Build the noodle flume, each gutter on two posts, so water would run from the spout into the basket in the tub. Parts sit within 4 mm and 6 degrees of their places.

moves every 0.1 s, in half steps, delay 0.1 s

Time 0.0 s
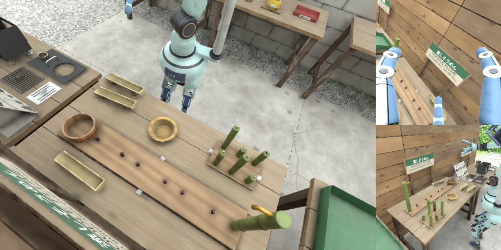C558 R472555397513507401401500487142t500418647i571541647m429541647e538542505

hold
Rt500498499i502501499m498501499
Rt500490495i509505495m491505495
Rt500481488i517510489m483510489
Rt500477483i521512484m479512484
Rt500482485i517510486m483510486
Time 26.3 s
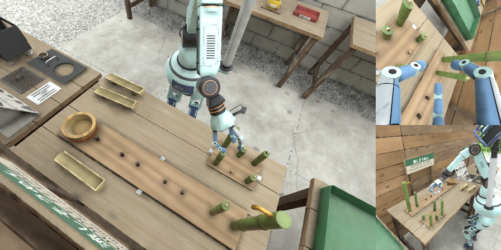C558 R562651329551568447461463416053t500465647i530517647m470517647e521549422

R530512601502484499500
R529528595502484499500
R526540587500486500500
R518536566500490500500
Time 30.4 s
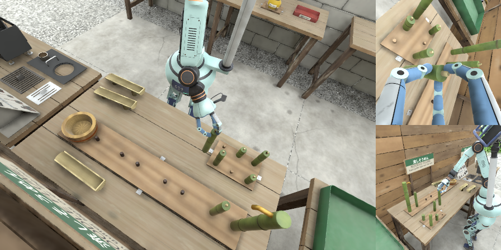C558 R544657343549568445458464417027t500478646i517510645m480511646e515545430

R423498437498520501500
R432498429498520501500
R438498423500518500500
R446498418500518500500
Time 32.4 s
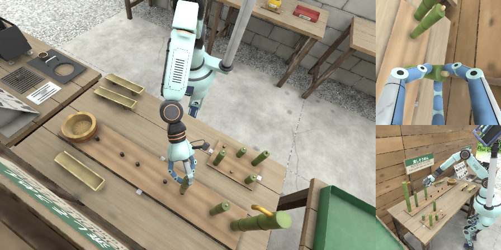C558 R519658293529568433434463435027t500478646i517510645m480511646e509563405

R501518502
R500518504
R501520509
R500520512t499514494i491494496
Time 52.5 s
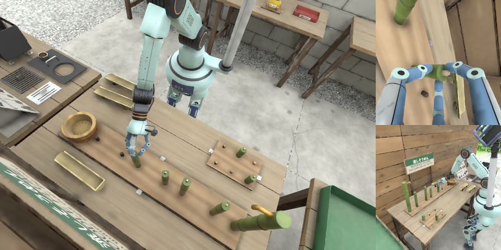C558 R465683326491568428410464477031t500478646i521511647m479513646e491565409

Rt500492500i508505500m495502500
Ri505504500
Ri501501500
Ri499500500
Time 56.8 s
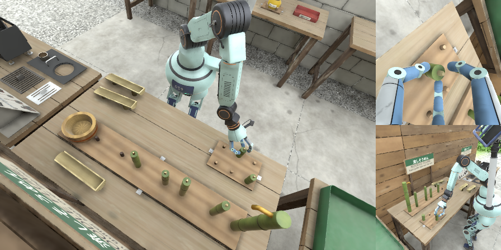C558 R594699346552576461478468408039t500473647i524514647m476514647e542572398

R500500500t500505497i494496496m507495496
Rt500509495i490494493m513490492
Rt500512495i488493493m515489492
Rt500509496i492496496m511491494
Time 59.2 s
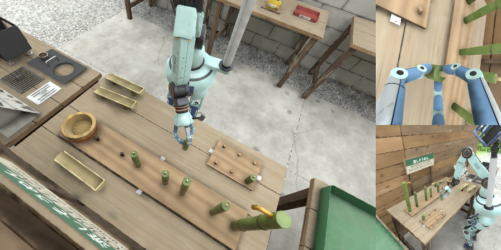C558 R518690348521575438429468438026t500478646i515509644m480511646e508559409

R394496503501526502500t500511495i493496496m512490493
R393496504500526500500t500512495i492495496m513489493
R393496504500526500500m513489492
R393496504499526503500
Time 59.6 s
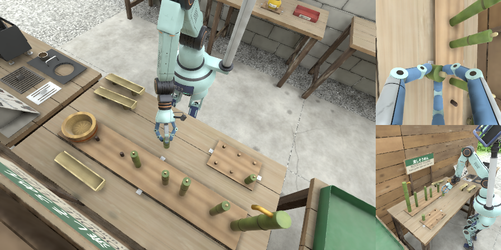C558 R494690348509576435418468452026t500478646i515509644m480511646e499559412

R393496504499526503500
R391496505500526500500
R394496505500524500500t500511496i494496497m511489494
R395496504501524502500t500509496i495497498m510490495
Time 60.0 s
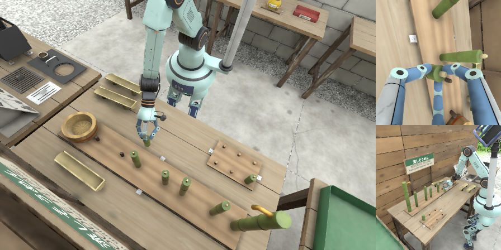C558 R470689349496576435411468468026t500478646i515509644m480511646e491560415

R402496503501524502500t500511495i494496497m511489494
R419498502500520500500t500512495i492495496m513488493
R444498501500514500500
R472498500t500510496i495496497m511490494
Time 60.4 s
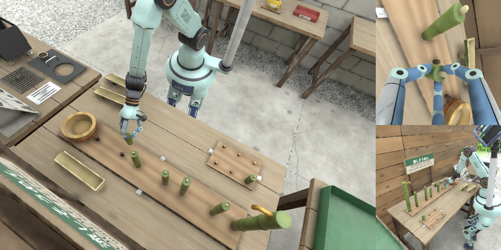C558 R450688349486576436407468482026t500478646i515509644m480511646e484562417

R491498501t500508497i498498499m508491496
R498500501499502503500m509491495
R500500500t500509496
R502500499500500500500
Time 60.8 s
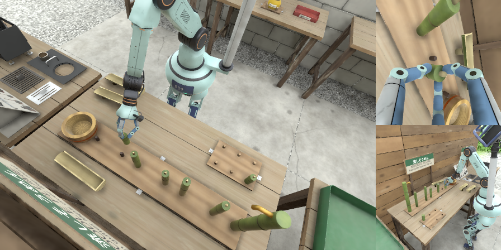C558 R448688350484576436407467485026t500477646i516509645m480511646e483562417

hold
hold
R495502484498500504500
R489504467495500508500
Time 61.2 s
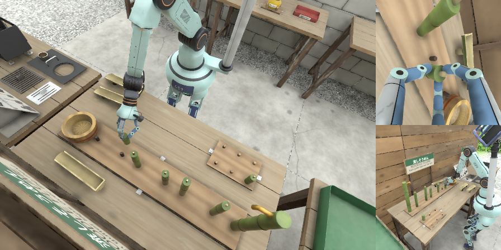C558 R448688349484575436407467485026t500477646i516509645m480511646e483562417

R485506455492500510500
R483506452490500511500
R486508462492500510500i497497498
R492512475494500506500i498498499
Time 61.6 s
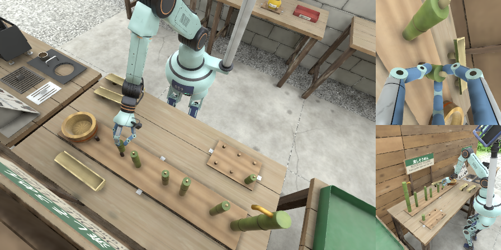C558 R444689339479570432409460487026t500477646i516509645m480511646e482567412

R496516486
R498520497
R500524500
R500528500
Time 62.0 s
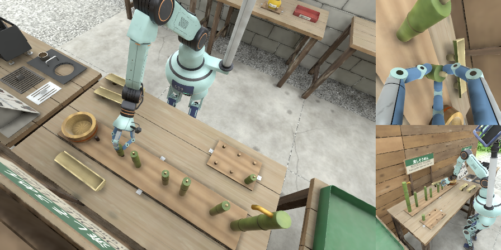C558 R444693337478569431410458487026t500478646i516509645m480511646e481571409

R500532500t500510496i496496498m511490494
R498530501t500511495i494495497m512489493
R498518501t500512495i493494496m514488492
hold
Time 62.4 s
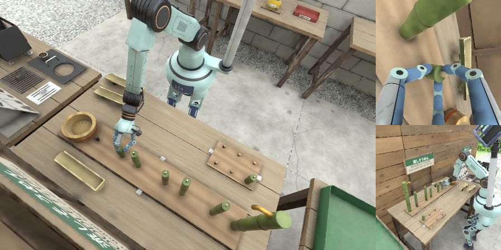C558 R444699337478569431410458487026t500478645i515509645m480511646e478575406

hold
R500500500
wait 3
R500500500
hold
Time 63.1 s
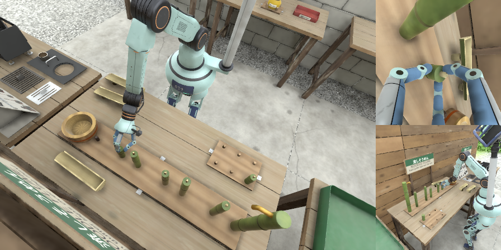C558 R444699337478569431410458487026t500478645i515509645m480511646e478576406

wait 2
Rt500508497i496496498m510491495
Rt500502499i499499499m503497498
Rt500499500i501501500m499501500
Rt500497500i503502500m497502500
Rt500495500i506503500m496502500
Rt500492500i510505501m494503500
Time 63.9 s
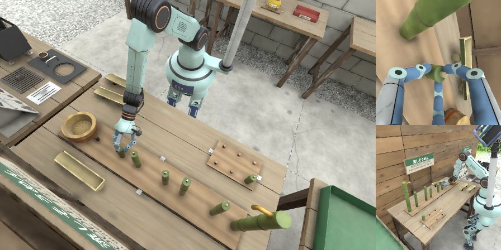C558 R444699337478569431410458487031t500475646i517511645m478513646e478576406

Rt500495501m496502501
hold
Ri502501501
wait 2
R506482517
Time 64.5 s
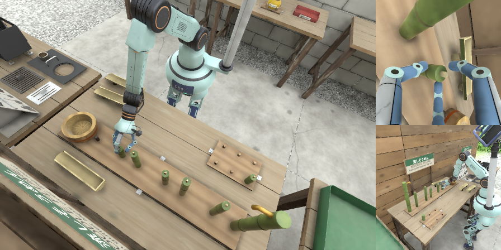C558 R444699337478569431410458487045t500469647i526515646m473515647e478576406

R518462534502500499500t500496500i504502500m497502499
R547452528503496493500
R577454512505492485500m497502500
R596462494507490484500
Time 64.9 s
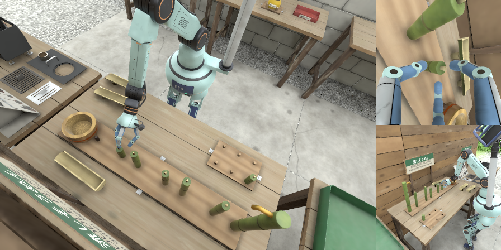C558 R447694341479569431410459487049t500467647i528516646m472516647e482568410

R602472483509488483500
R606476478510486485500
R604480479511486487500
R606486478512486488500
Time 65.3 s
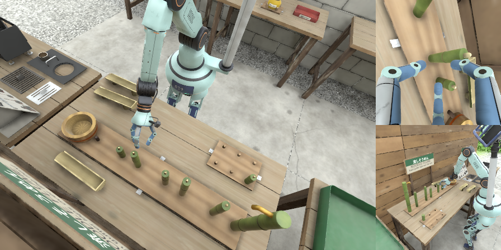C558 R471686340494575435407472476053t500465647i530517646m470517647e493560413

R606492478513486490500
R609498479514486492500
R609500479513486495500
R608504477512488497500
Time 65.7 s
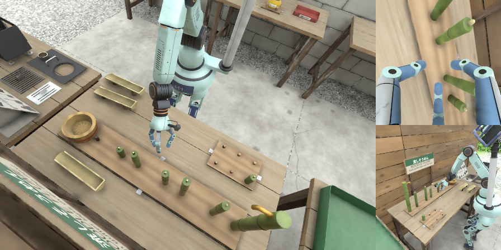C558 R491684336504581441408480466053t500465647i530517646m470517647e503557413

R606506478511488498500
R607510480509488499500
R608510482508488502500
R607512480505490504500
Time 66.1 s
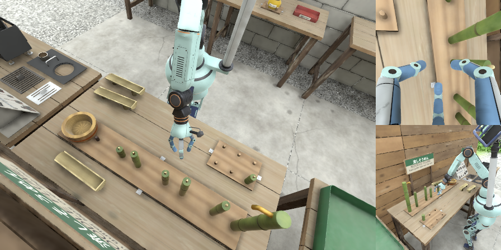C558 R515684332510585449411484457053t500465647i530517646m470517647e513558410

R607512480503490505500
R605510481503492505500
R607510480500492504500
R608510482496492505500
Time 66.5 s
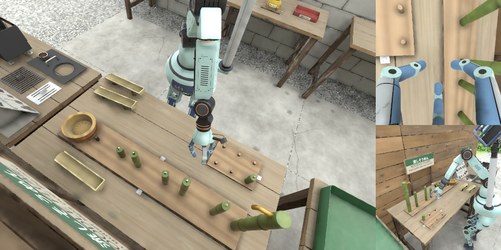C558 R541687327510588453416482449053t500465647i530517646m470517647e524561405

R605510481494494506500
R607510480491496505500
R607510480489496504500
R610510481488498503500
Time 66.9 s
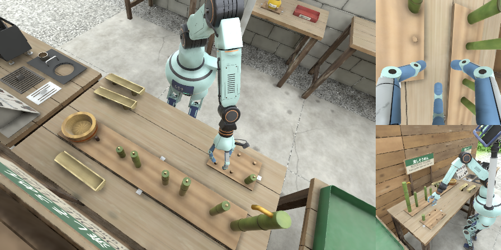C558 R564690323508587451419477446053t500465647i530517646m470517647e537566402

R610510481484498500500
R605510481483498499500
R601510482483500499500
R581508487486500497500
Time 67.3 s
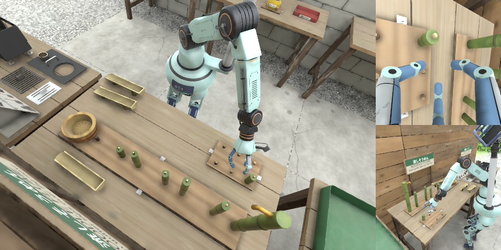C558 R588692319508581442420470448053t500465647i530517646m470517647e551574400

R558504491488500496500
R527500495
R508500498
hold
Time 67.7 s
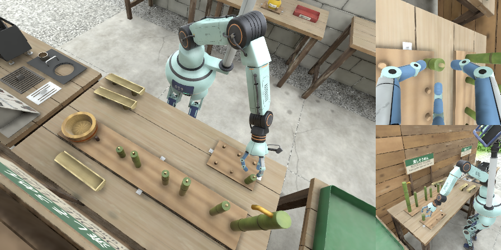C558 R601693317509575435419467451053t500465647i530517646m470517647e559579400

hold
R501516486
R500530472t500506500i495497500m506497500
R502534468t500512500i490494500m511494500
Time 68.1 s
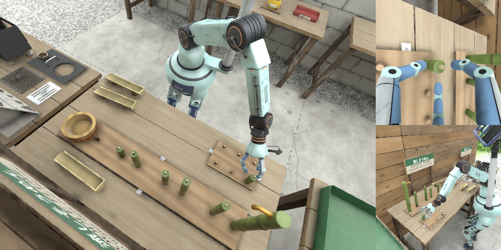C558 R601695315509576435419467451053t500466647i530517646m470517647e559581399

R502528473t500512500i490494500m511494500
R500516484t500512500i489494500m511493500
Rt500501499i498499499m503498499
R500500500t500505498i494497497m508495496
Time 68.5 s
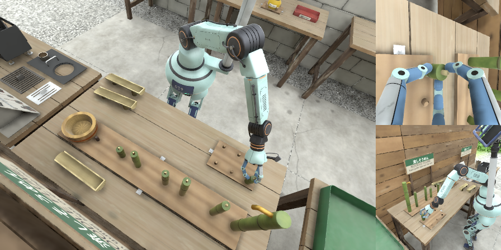C558 R601700310509576435419467451028t500479647i520511647m480512648e560587395

Rt500510495i489494494m513492492
Rt500509496i491495495m511493494
Ri492496496
hold
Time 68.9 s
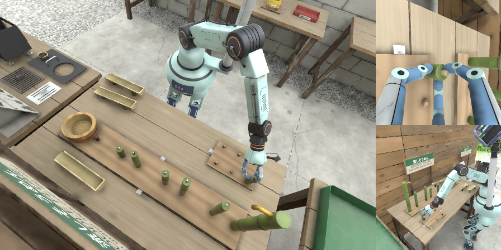C558 R601700310509576435419467451026t500479646i518510645m482511646e560587395

hold
R500476500
R492454502500502500500
R462460511500510500500
R430478519500518500500
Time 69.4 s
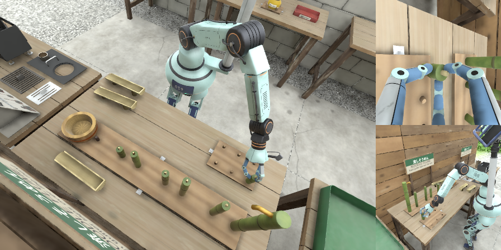C558 R601695310509575435419467451026t500479646i518510645m482511646e559584397

R409490524500524500500
R400496527500528500500i491495497m510492495
R397498527501528502500t500510496i490495496m512491494
R400498527501528502500t500511495i488494494m514490492
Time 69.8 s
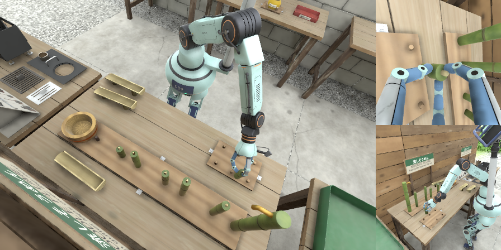C558 R582692315498575434412468465026t500479646i518510645m482511646e552576399

R400498527501528502500t500512495i488493494m515490492
R399498526500530500500
R400498527500528500500
R400498527501528502500
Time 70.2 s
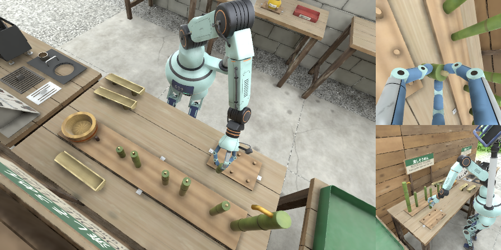C558 R560691321485575436407468485026t500479646i518510645m482511646e544571400

R399498526501528502500t500509496i491495496m512491494
R399498526501528502500t500511496i489494495m514490493
R400496527500528500500t500511495i488493494m514489492
R400496527500528500500
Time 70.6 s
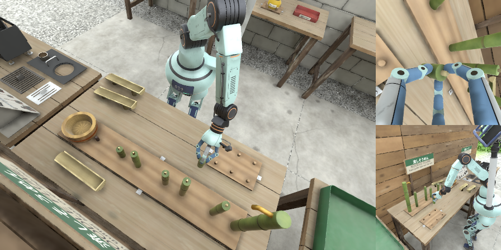C558 R537691327472576441405468504026t500479646i518510645m481511646e536567401

R400498527501528502500t500510495i490494495m513490493
R401498525501528502500t500509496i492495496m511491494
R401498525500528500500i493496497m510492495
R399498526500530500500t500508497
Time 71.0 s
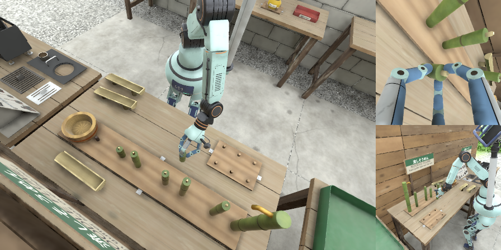C558 R515690332460576448408468523026t500479646i518510645m481510646e528565402

R400496527501528502500
R399496526501528502500
R399498526500528500500i494496497
R399498526500528500500t500509496i493496497
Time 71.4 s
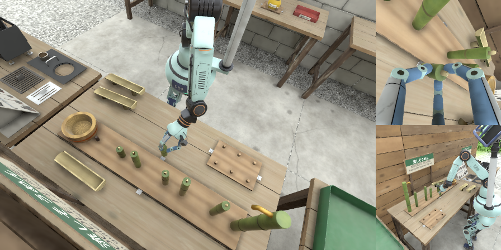C558 R492689338450576458415468542026t500479646i518510645m481510646e518564403

R399496526501528502500t500508497
R401496525501528502500
R399498526500528500500t500510496i492495497m511491494
R399498526498526501500t500509496i493496497m510492494
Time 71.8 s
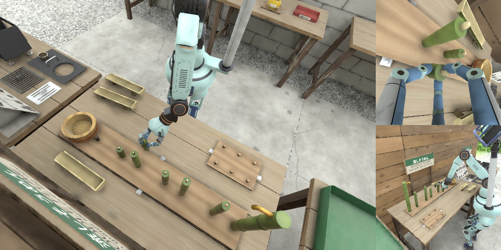C558 R470689344443576469426468559026t500479646i518510645m481510646e509564403

R399496526499526503500i494496497m509492495
R399496526501528502500t500510496i492495496m511491494
R401496525500528500500i493495497m510492495
R399496526500528500500t500508496i494496497
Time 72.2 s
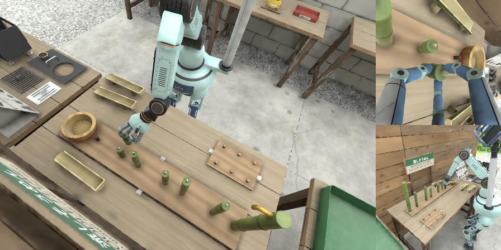C558 R447688350437576482439468573026t500479646i518510645m481510646e499566404

R399496526501528502500
R405496524501526502500t500509496i493496497
R427498518498520501500
R447498513498514501500i494496498
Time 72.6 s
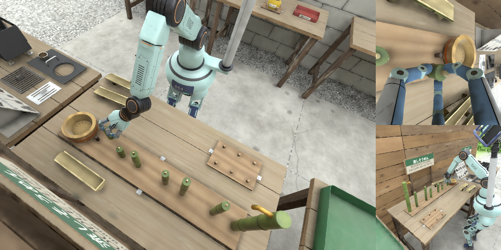C558 R426688356435576495456467584026t500479646i518510645m481510646e489570404

R474500507
hold
Ri494496497
hold
